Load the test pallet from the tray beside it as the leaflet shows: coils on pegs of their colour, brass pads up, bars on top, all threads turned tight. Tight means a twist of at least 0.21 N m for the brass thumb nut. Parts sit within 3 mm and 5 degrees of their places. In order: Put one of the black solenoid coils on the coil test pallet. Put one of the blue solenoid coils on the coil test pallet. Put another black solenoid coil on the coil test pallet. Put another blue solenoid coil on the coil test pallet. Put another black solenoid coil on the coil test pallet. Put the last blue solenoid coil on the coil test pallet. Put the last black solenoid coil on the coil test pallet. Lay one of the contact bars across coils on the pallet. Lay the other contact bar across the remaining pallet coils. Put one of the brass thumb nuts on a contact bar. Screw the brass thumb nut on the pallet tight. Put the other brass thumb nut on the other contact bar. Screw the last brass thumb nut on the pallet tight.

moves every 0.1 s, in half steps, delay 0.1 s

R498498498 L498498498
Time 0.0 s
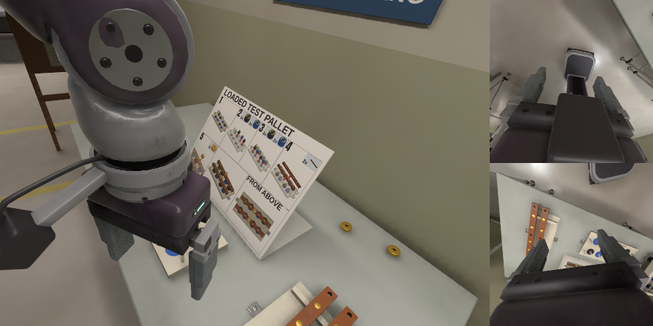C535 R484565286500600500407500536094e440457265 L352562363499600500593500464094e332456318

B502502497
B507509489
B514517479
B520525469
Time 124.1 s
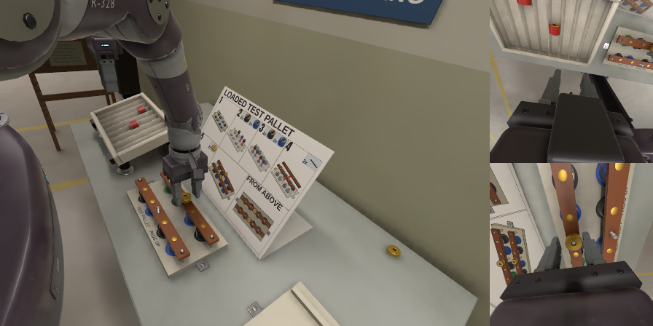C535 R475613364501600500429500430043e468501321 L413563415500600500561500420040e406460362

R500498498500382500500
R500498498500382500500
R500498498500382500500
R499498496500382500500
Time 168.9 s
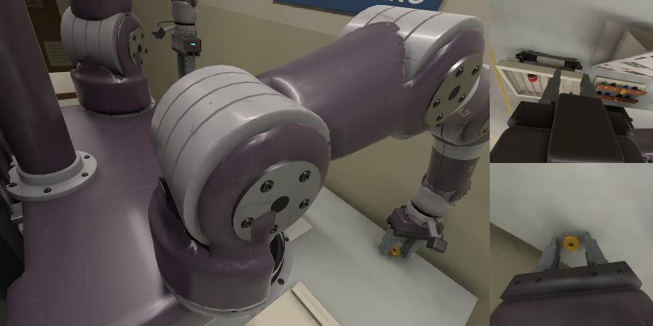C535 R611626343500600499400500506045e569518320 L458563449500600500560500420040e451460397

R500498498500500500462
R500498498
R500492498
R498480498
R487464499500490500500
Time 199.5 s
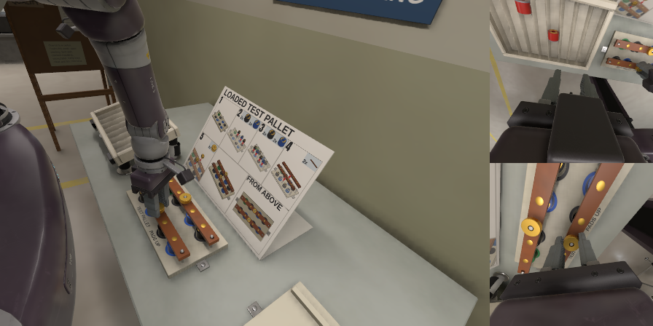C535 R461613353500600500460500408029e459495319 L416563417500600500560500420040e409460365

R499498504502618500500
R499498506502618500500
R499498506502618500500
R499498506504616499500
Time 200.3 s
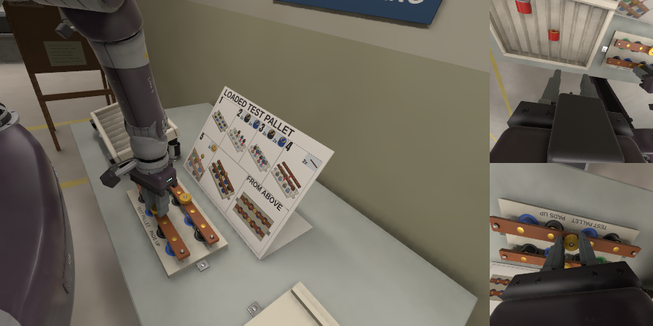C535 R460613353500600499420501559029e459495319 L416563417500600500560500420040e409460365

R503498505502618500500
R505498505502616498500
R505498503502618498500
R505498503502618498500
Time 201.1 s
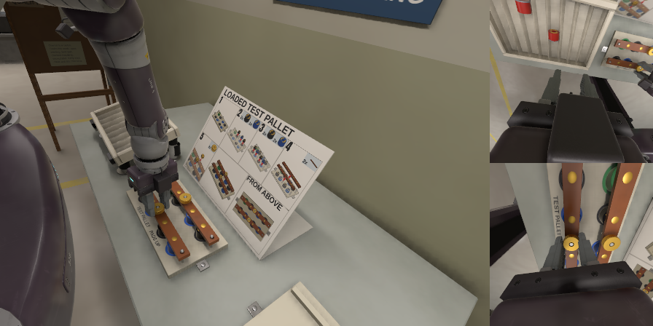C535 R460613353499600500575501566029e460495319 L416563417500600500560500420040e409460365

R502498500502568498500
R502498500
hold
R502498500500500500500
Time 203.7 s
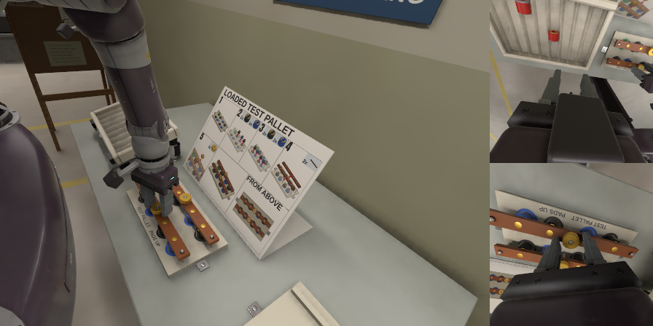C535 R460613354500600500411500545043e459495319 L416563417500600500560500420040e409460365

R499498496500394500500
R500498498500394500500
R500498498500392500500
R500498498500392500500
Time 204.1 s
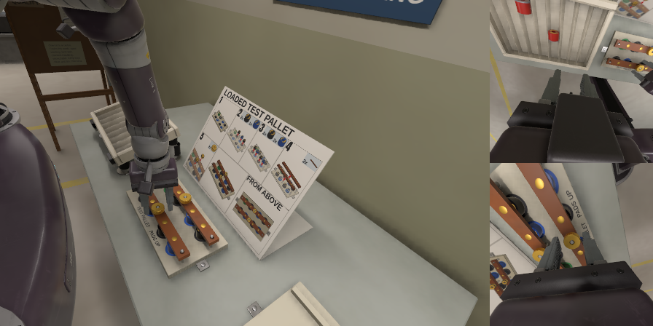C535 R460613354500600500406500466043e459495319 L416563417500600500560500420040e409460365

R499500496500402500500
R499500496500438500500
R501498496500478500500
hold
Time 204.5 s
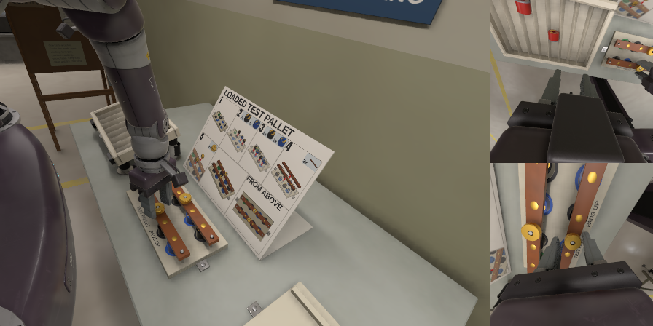C535 R460614354500600500457500410043e459495319 L416563417500600500560500420040e409460365

R500498498
hold
hold
R500498498500504500460
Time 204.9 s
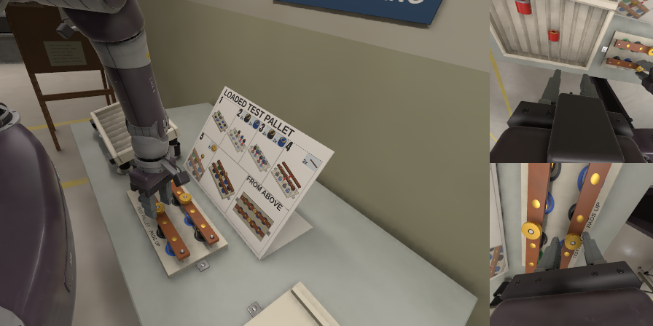C535 R460613354500600500458500409043e459495319 L416563417500600500560500420040e409460365

R500498498500512500460
R500498500502546500468
R503498503502584500500
R502498502502598500500
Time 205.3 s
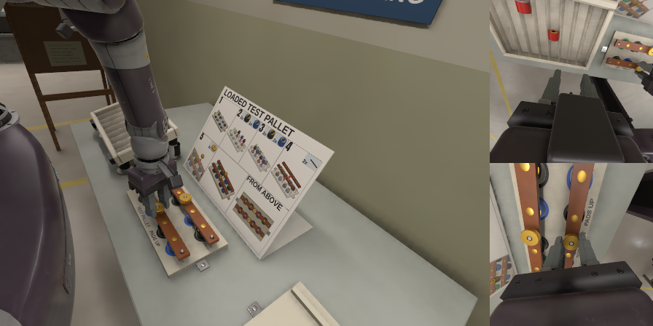C535 R460614353500600499437499422029e459495320 L416563417500600500560500420040e409460365

R502498502502602498500
R502498502502602498500
R500498502502602500500
R500498502502602500500
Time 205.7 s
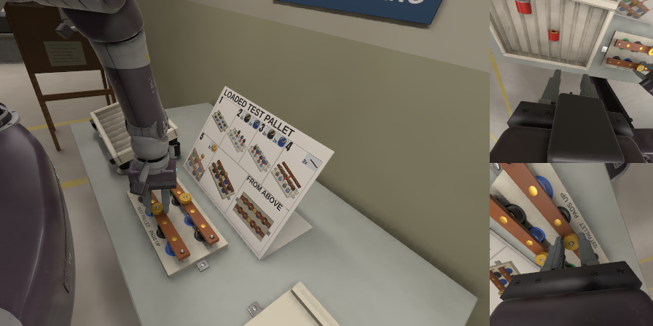C535 R460614353500600499401500487029e459495319 L416563417500600500560500420040e409460365

R500498502502598498500
R502498502502574498500
R500498502502546500500
R500498502502534500500
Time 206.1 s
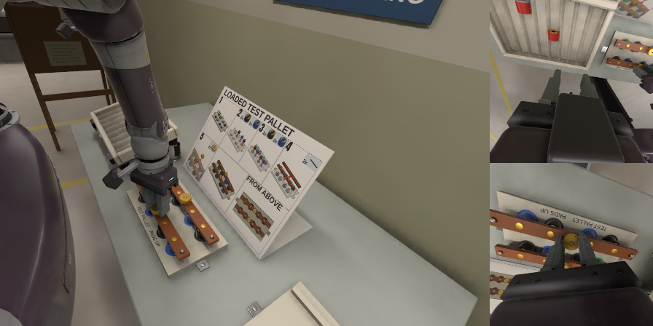C535 R460614353500600500410500544029e459495319 L416563417500600500560500420040e409460365

R500498502502534500500
R500498502502534500500
R500498502502532500500
R500498502502532500500
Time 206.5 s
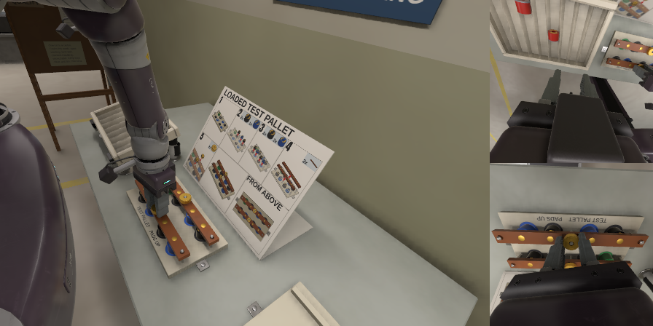C535 R460614353500600500426500568029e459495319 L416563417500600500560500420040e409460365

R500498502502532498500
R500498502502532498500
R500498502500532500500
R500498502500532500500
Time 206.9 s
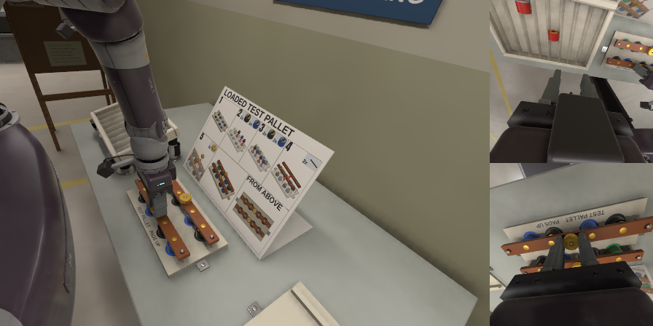C535 R460614353500600500444500583029e459495319 L416563417500600500560500420040e409460365

R500498502502532500500
R500498502502532500500
R500498502502532500500
R500498502502534500500
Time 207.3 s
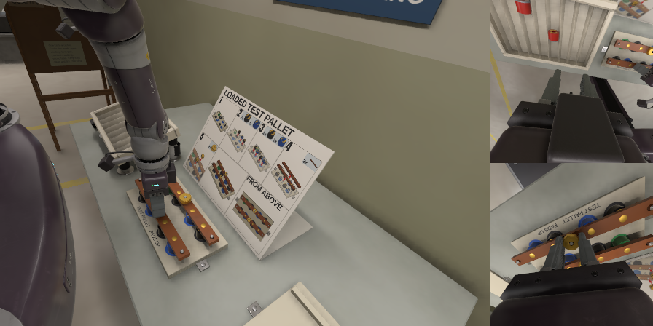C535 R460614353500600500462500593029e459495319 L416563417500600500560500420040e409460365

R500498502502532500500
R500498502502524500500
R500498502502516500500
R500498502502514500500
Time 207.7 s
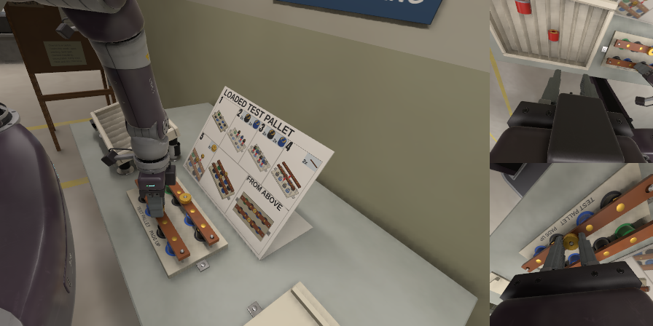C535 R460614353500600500482500598029e459495319 L416563417500600500560500420040e409460365

R500498502502512500500
R500498502502512500500
R500498502502514500500
R500498502500514500500
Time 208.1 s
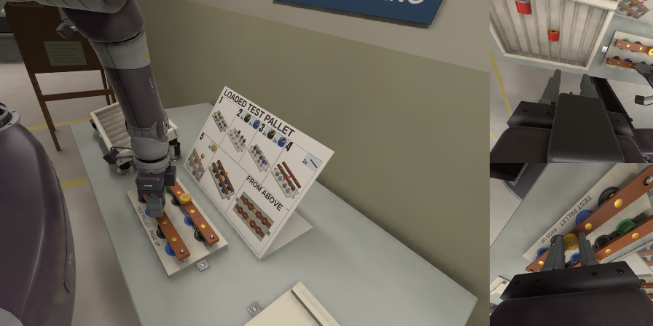C535 R460614353500600500490500600029e459495319 L416563417500600500560500420040e409460365

R500498498500498500500
hold
hold
hold
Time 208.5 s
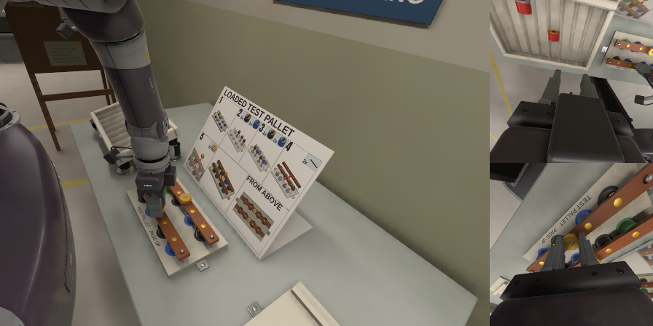C535 R460614353500600500492500600029e459495319 L416563417500600500560500420040e409460365

hold
R500498498500506500500
R500498498500514500500
hold
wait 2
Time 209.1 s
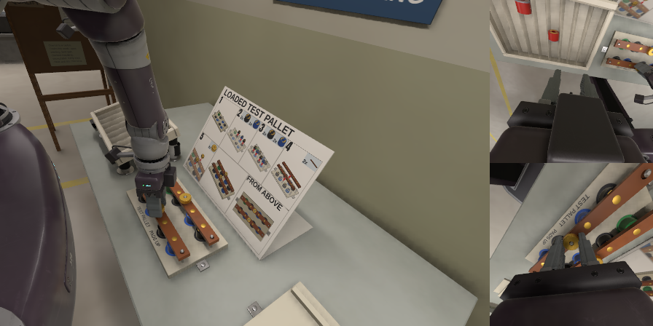C535 R460614353500600500497500600029e459495319 L416563417500600500560500420040e409460365

R500498498500504500531
hold
hold
hold
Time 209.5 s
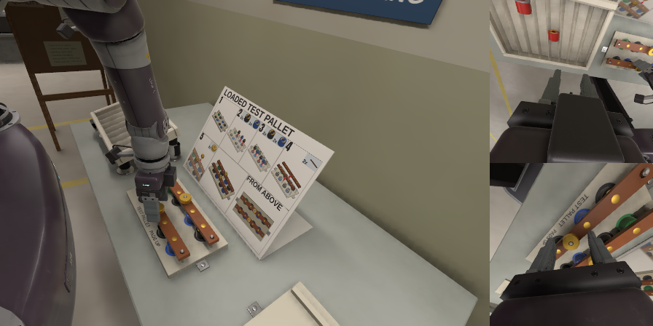C535 R460614353500600500499500600060e459495319 L416563417500600500560500420040e409460365

R499492496
R499480496
R501462496
R503442493
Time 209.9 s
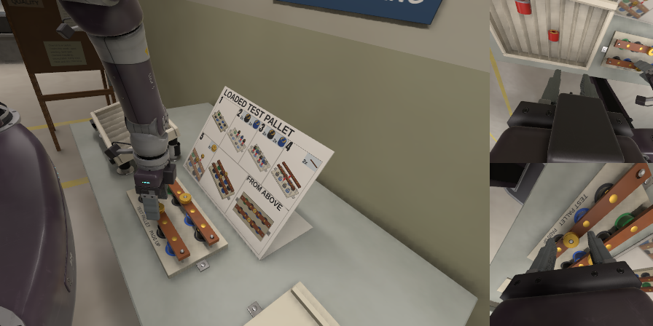C535 R460611353500600500499500600060e459493319 L416563417500600500560500420040e409460365

R507428486
R515422476
R522420467
R524422460
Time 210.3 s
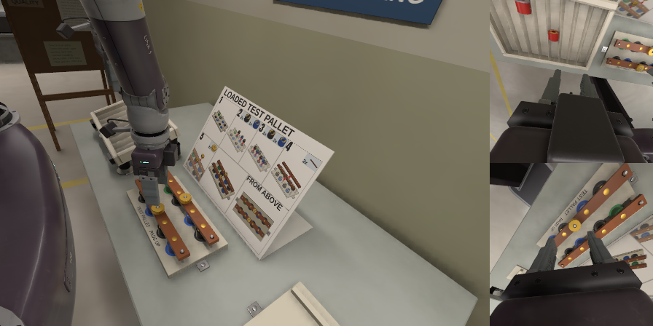C535 R462595350500600500499500600060e461481312 L416563417500600500560500420040e409460365

R525434462
R518450472
R512468481
R504484489
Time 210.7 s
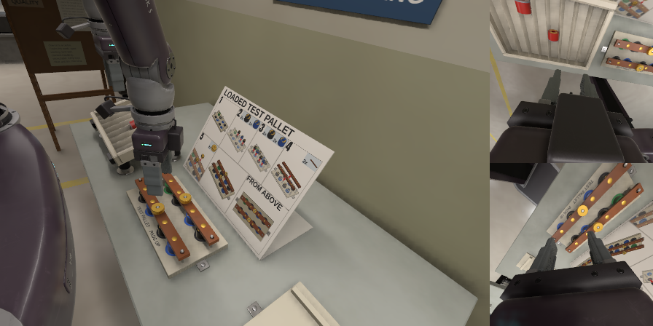C535 R467583344500600500499500600060e463469302 L416563417500600500560500420040e409460365

R501494496
hold
hold
hold
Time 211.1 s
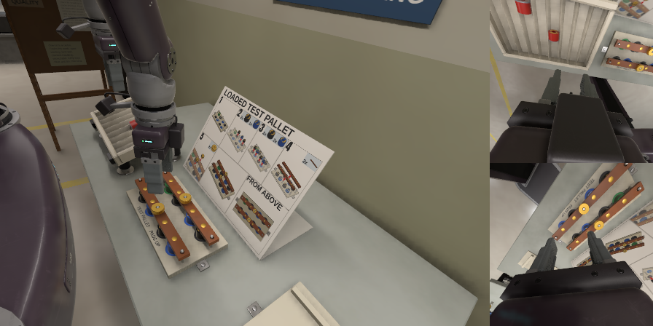C535 R467581343500600499499500600060e463468301 L416563417500600500560500420040e409460365

hold
hold
hold
hold
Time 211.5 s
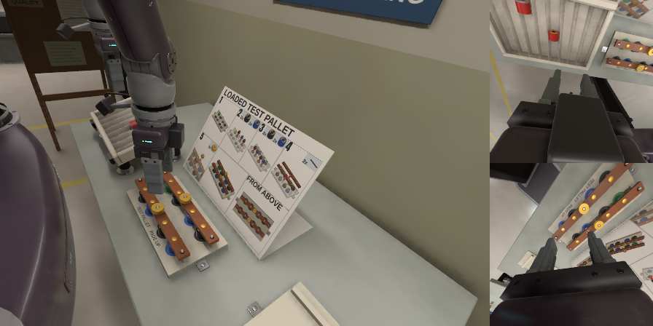C535 R467581343500600499499501600060e463468301 L416563417500600500560500420040e409460365

hold
hold
hold
hold
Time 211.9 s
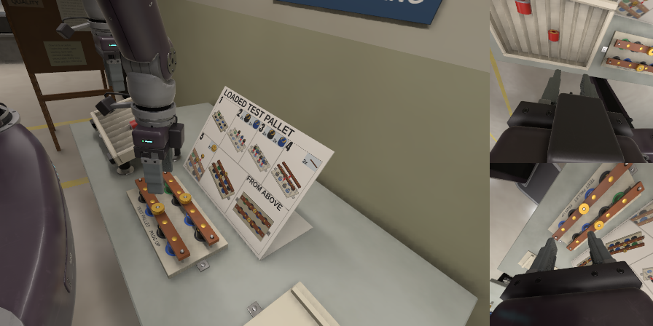C535 R467581343500600499499501600060e463468301 L416563417500600500560500420040e409460365

done
